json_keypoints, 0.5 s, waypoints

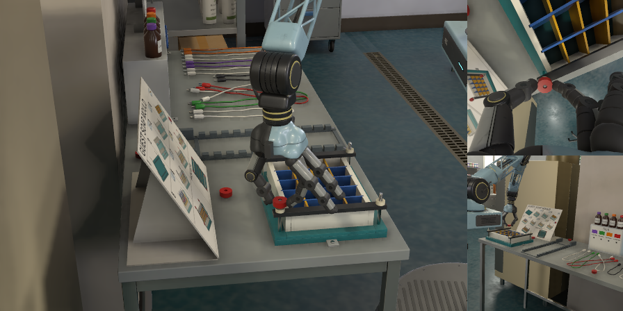R 601 518 988, -4 1 -100, -96 29 5, 25, tips 0 -26 175, 30 120 161, 0 23 178, -30 120 161. Base. Camera 571 1829 1736, 9 -89 -44, -100 -9 -2
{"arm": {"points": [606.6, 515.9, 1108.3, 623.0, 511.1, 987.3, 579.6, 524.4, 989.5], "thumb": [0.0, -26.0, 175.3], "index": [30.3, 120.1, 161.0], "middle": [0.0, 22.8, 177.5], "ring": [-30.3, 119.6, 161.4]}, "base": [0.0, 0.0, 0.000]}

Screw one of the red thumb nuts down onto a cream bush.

{"arm": {"points": [603.4, 512.3, 1109.2, 606.2, 503.1, 988.6, 597.4, 532.2, 990.1], "thumb": [0.0, -12.0, 170.3], "index": [30.3, 105.2, 171.2], "middle": [0.0, 1.8, 169.3], "ring": [-30.3, 104.8, 171.4]}, "base": [0.6, 0.0, 0.000]}
